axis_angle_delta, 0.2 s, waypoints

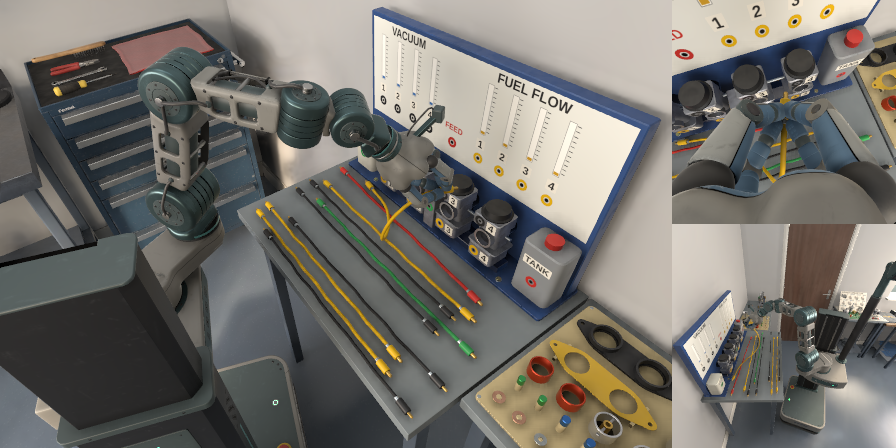R 13 -616 245, 4 -68 -73, -70 51 -51, 6, tips 0 -8 159, 11 0 159, 0 17 156, -16 0 157. Base. Camera -591 -282 800, 70 -14 -70, -26 -96 -7

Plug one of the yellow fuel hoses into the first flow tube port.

position: 4.7 -1.5 -0.5; rotation: -0.27 0.02 0.96 13.5; gripper: 0.0; thumb: 0.0 0.8 -0.4; index: -1.2 0.0 -0.7; middle: 0.0 -0.3 -0.1; ring: 0.6 0.0 -0.3
base: 0.0 0.0 0.0
